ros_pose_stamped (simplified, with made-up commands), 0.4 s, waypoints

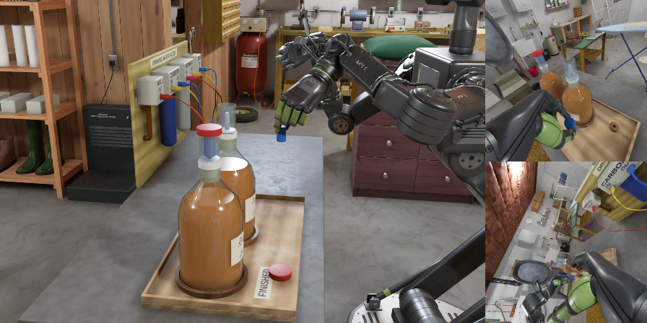R 444 -86 412, -15 98 16, 93 19 -32, 96, tips 15 -12 123, 21 106 124, 4 106 125, -13 107 122, -28 104 102. L 513 228 264, 31 -22 -92, -60 -80 -1, 9, tips 15 -29 124, 16 -61 126, 7 -45 63, -10 -42 57, -22 -41 52. Camera 600 1366 585, 0 -94 -34, -100 -1 1
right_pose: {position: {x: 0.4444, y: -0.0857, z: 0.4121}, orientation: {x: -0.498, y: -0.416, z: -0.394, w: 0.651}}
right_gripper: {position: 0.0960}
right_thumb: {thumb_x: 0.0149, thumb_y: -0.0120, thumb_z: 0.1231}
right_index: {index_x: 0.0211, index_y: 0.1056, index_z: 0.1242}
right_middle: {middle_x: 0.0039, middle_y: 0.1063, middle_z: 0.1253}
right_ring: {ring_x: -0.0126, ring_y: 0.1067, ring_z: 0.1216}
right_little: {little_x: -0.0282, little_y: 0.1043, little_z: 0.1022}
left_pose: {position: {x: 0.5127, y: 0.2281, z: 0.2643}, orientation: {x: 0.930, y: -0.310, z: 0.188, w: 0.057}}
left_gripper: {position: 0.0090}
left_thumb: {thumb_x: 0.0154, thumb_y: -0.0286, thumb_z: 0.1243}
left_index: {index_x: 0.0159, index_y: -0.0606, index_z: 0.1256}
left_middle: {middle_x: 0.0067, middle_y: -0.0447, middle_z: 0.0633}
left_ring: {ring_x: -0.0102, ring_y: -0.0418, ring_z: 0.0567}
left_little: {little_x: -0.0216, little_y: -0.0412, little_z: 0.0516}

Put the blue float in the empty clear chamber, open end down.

right_pose: {position: {x: 0.4445, y: -0.0855, z: 0.4111}, orientation: {x: -0.497, y: -0.416, z: -0.394, w: 0.651}}
left_pose: {position: {x: 0.5592, y: 0.2736, z: 0.3398}, orientation: {x: 0.944, y: -0.267, z: 0.190, w: 0.048}}
left_gripper: {position: 0.0000}
left_thumb: {thumb_x: 0.0163, thumb_y: -0.0403, thumb_z: 0.1213}
left_index: {index_x: 0.0175, index_y: -0.0497, index_z: 0.1223}
left_middle: {middle_x: 0.0067, middle_y: -0.0448, middle_z: 0.0633}
left_ring: {ring_x: -0.0100, ring_y: -0.0427, ring_z: 0.0558}
left_little: {little_x: -0.0215, little_y: -0.0421, little_z: 0.0507}
